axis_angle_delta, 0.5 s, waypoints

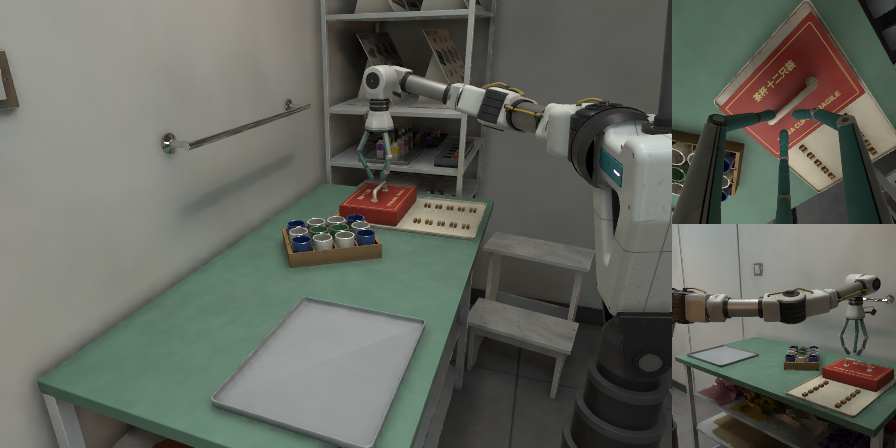R 544 -672 123, 0 0 -100, -99 -15 0, 30, tips 0 -21 200, 19 11 199, -18 11 200. Base. Camera 317 772 548, 23 -90 -37, -97 -24 -3

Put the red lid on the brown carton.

position: -0.3 -1.9 -0.6; rotation: -0.02 -0.01 -1.00 17.2; gripper: 3.0; thumb: 0.0 0.0 0.0; index: 0.0 0.0 0.0; middle: 0.0 0.0 0.0
base: 0.0 0.0 0.0
